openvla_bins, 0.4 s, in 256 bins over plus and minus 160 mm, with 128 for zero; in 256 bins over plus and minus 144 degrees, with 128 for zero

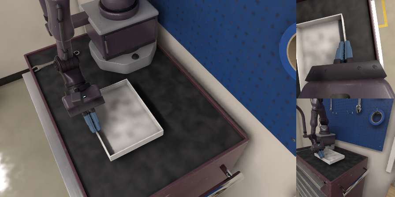R -144 75 701, 35 92 18, -87 39 -30, 3. Camera 1614, -1 -62 -79

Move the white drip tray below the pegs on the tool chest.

191 122 136 128 128 128 0
